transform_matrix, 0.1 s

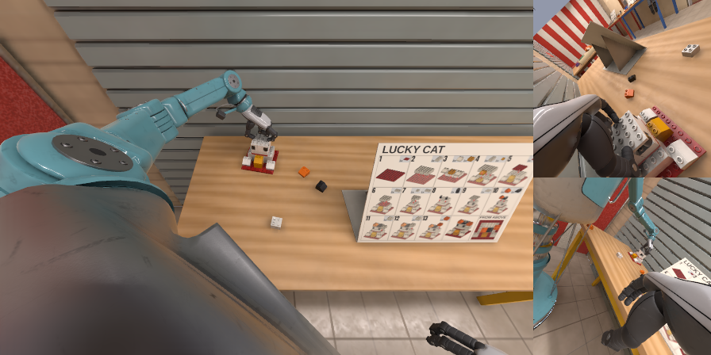R 342 -231 79, 3 17 -98, 17 97 18, 60, tips 15 10 125, 21 84 126, 4 85 125. L 506 466 91, 1 2 -100, -53 85 1, 30, tips 15 -17 107, 16 -79 107, 7 -45 63. Base. Head 45 52. Camera 123 51 585, 44 44 -79, 71 -71 0
right matrix: -0.985 0.170 0.034 0.342 0.173 0.970 0.172 -0.231 -0.004 0.175 -0.984 0.079; gripper: 0.060; thumb: 0.015 0.010 0.125; index: 0.021 0.084 0.126; middle: 0.004 0.085 0.125
left matrix: -0.848 -0.530 0.015 0.506 -0.530 0.848 0.016 0.466 -0.021 0.006 -1.000 0.091; gripper: 0.030; thumb: 0.015 -0.017 0.107; index: 0.016 -0.079 0.107; middle: 0.007 -0.045 0.063
base: 0.000 0.000 0.000
head: 0.786 0.908

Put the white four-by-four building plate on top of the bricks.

right matrix: -0.985 0.170 0.032 0.343 0.173 0.970 0.170 -0.230 -0.002 0.173 -0.985 0.080; thumb: 0.015 0.009 0.125
left matrix: -0.853 -0.522 0.002 0.504 -0.522 0.853 0.004 0.466 -0.004 0.002 -1.000 0.085; gripper: 0.015; thumb: 0.016 -0.024 0.107; index: 0.017 -0.071 0.107; middle: 0.007 -0.044 0.063
